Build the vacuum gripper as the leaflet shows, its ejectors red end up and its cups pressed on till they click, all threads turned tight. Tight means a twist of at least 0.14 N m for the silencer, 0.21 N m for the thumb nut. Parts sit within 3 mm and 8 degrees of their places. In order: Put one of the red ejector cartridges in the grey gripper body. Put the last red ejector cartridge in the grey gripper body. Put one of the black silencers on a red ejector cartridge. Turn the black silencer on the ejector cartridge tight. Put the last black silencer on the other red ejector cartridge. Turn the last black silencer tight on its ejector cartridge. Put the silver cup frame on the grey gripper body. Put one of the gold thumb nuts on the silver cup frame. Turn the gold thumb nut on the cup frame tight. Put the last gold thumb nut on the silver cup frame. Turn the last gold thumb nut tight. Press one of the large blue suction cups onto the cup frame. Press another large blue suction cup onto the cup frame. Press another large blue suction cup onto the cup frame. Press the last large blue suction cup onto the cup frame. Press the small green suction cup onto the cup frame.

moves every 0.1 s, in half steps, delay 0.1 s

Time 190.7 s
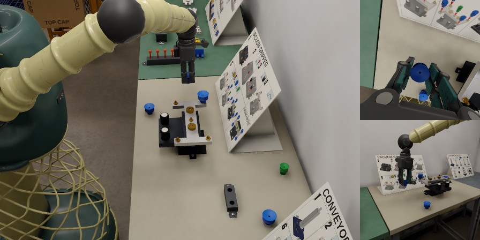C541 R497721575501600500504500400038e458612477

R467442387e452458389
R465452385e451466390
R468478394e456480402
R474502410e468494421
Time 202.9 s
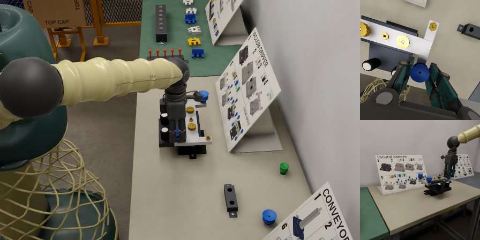C541 R488719491500600500504500400038e424609404

hold
hold
hold
R500492503
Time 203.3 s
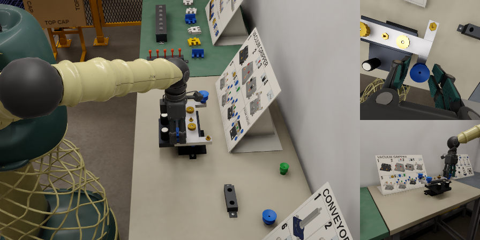C541 R488720491500600500504500400054e424609404

R499472501
R507454493500500500508
R527446476e482496486
R549458455e488510481
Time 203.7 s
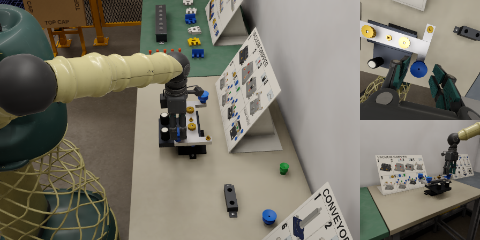C541 R489713490500600500504500400062e422607403

R572480437e498522480
R585500424e511532482
R590516420e519536485
R588528419e523538490
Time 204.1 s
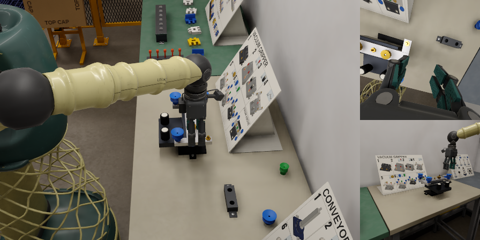C541 R504709475499600501504501400062e421611399

R588536419e527540494
R588538422e530540497
R587542423e534542501
R585544424e535544503
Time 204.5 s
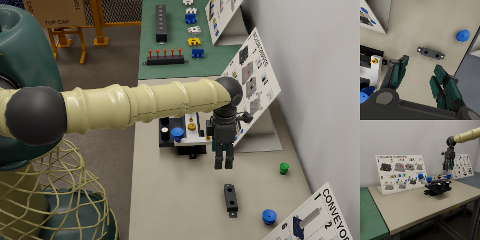C541 R523717458499600501504501400062e426620397

R585546424e538546506
R585546424e542548510
R584548426e543550515
R578550431e542550516
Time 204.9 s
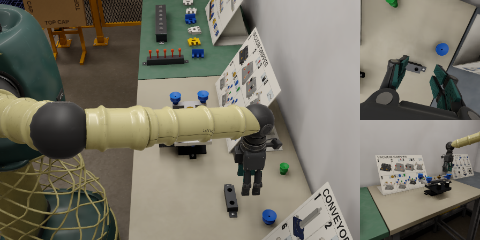C541 R541726441498600501504501400062e435630398

R565550443497500497500e539548516
R547548460e531540513
R528540477e521530508
R513530491
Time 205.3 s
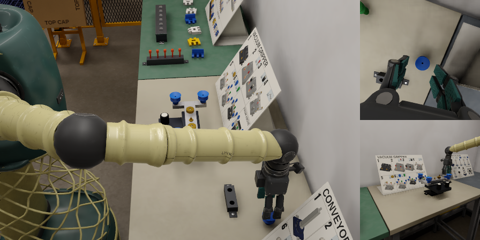C541 R553737430498600500504500400062e443641401

R504518499
hold
R500502503
hold
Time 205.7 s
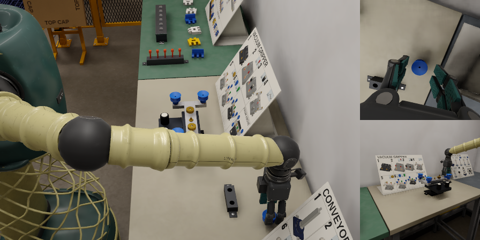C541 R554740429499600500504500400062e444643402

R499500501
hold
hold
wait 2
R499518501
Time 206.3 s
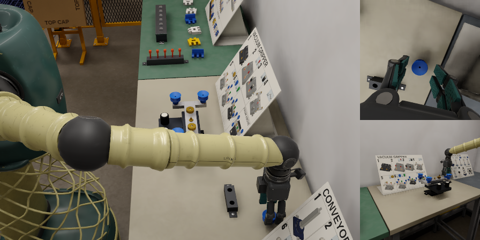C541 R554740429500600500504500400062e444643402

R499536501
R499538501
R499526501
R499512501
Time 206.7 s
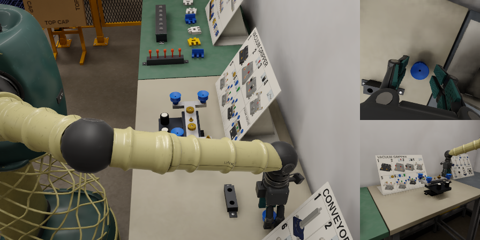C541 R554746429499600500504500400062e445645402

hold
hold
R499500501500500500460
R499500501500500500460
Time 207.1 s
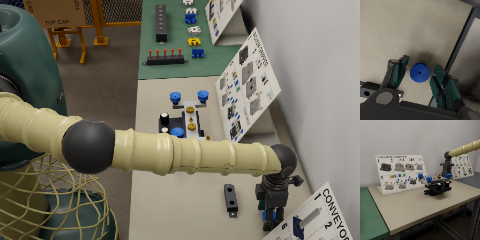C541 R554748429499600500504500400062e446646402

R500498500500500500460
R500498500500500500460
R499498501500500500490
R500498503500500500490
R501498501500500500490
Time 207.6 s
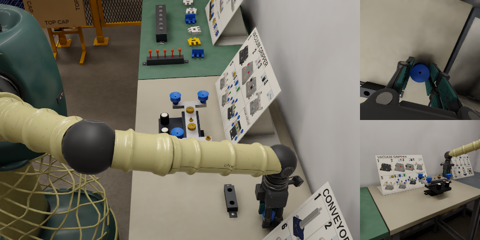C541 R554748429499600500504500400038e446646402

hold
R499500501
hold
hold
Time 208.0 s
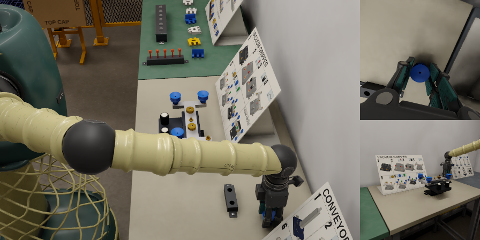C541 R554748429499600500504500400038e446646402

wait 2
R500488500
R500476503e494494497
R491460514e490482495
R480446529e483466496
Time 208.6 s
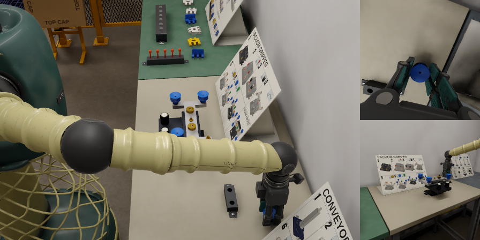C541 R554745429499600500504500400038e445645402

R465434554e479454498
R449430577e475446499
R441432589e473442503
R438434592e474442507
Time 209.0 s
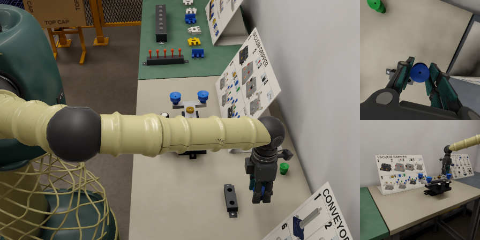C541 R546731442500600499504499400038e440636401

R437438594e477448510
R438438595e480450513
R436442596e484452518
R435446598e485452522
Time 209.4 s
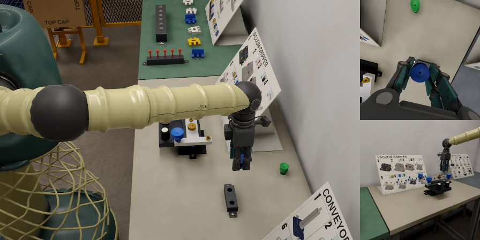C541 R533718462500600500504500400038e435624403

R432458600e490456525
R432470600e494460529
R438490589e502472528
R450510573e507484526
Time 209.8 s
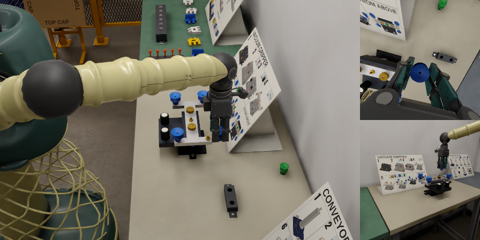C541 R519710483500600499504499400038e432614409

R468524548e511496517
R485528525
R494522508
R497510503
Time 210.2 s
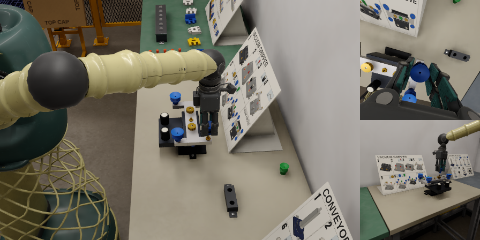C541 R513714492499600500504500400038e434612413

R499504501
hold
hold
hold
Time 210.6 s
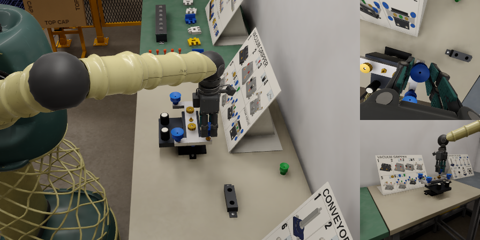C541 R513716492499600500504500400038e435612413

hold
R500500500
R500504500
R499508501
R499510501
R500510500
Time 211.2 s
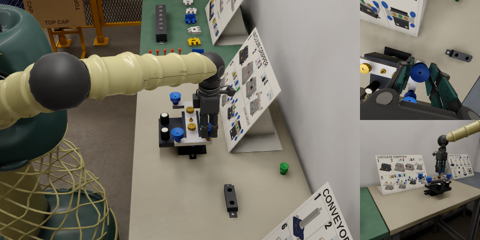C541 R513716492499600500504500400038e435612413

R500510500
R499510501
R499512501
R500510500
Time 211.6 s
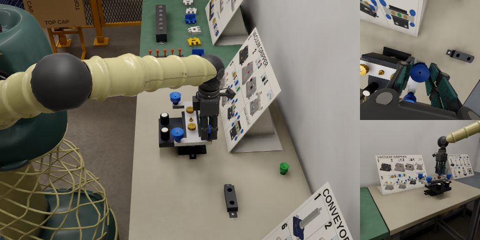C541 R512719492499600500504500400038e436613413

R500510500
R500514500
R500518500e509512498
R500524500
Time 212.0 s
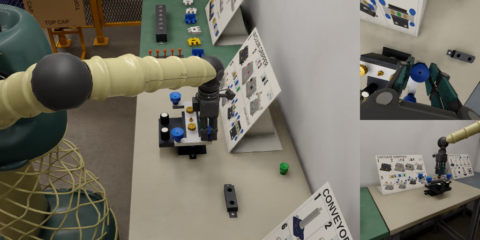C541 R512719492500600500504500400038e436613413

R500528500
R500500500
hold
hold
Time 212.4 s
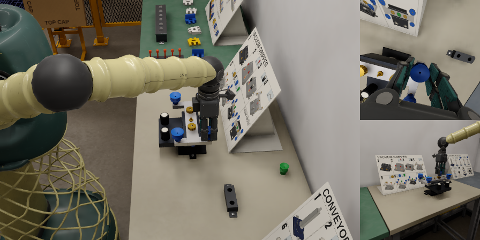C541 R513720492500600500504500400038e436613413

hold
hold
hold
R500500500500500500516
hold
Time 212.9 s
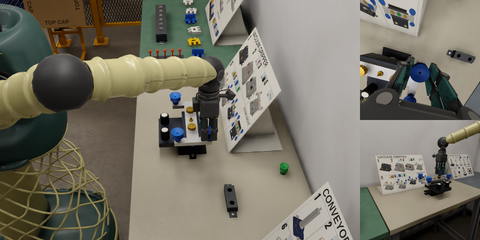C541 R513720492500600500504500400038e436613413

hold
hold
R499492501
R499474501
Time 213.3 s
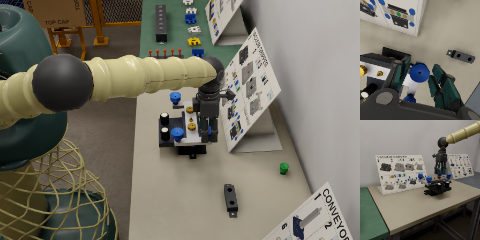C541 R513720492500600500504500400054e436613413

R507456499500500500496
R533448494e498494504
R564458487e516508512
R594490479499500501500e539526524
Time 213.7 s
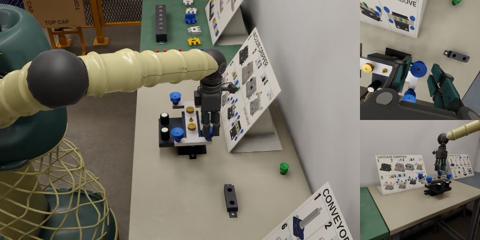C541 R515712491500600500504500400050e435611413

R611518477e554540535
R616538478e559552538
R613548478e561558539
R610556475e562564541
